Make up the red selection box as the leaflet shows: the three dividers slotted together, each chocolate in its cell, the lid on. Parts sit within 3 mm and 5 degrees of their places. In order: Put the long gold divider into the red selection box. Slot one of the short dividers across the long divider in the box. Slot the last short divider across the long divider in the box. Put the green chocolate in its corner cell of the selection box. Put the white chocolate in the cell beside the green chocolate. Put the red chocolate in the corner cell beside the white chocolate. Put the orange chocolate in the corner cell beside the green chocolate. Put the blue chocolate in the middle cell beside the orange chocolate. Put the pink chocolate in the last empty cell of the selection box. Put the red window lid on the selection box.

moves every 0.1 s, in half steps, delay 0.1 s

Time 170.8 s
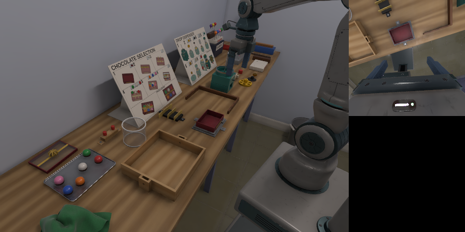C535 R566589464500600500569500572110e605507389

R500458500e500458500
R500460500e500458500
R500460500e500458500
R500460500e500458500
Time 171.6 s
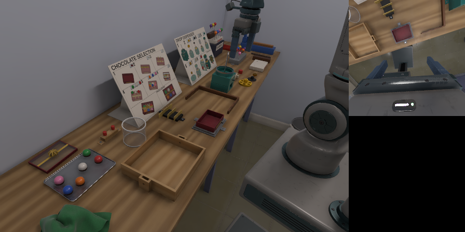C535 R566572464500600500569500572110e605489389

hold
hold
hold
hold
hold
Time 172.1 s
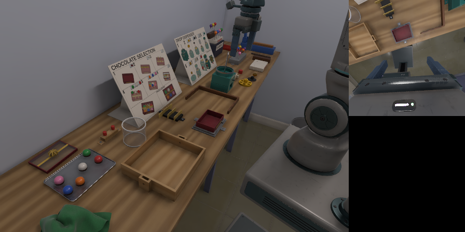C535 R566571464500600500569500572110e605486389

B499500503
B497500509
B494500518
B492500527
R499500497 B489500534
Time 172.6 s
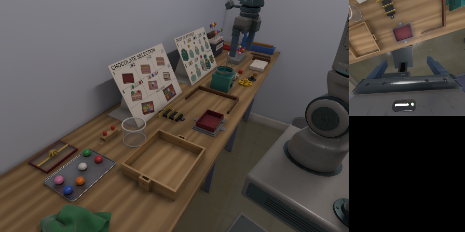C535 R564571461500600500567500574110e605486387

B487500540
B484499546
B483499553
B481499559
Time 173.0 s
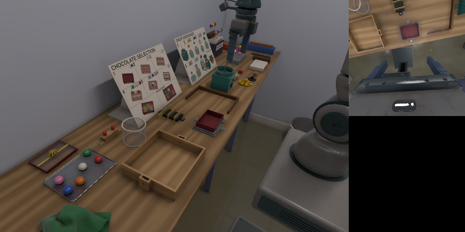C535 R558572451500600500559500581110e607486383

B479499563
R498498499 B477498569
R501498498 B476498574
B474498577
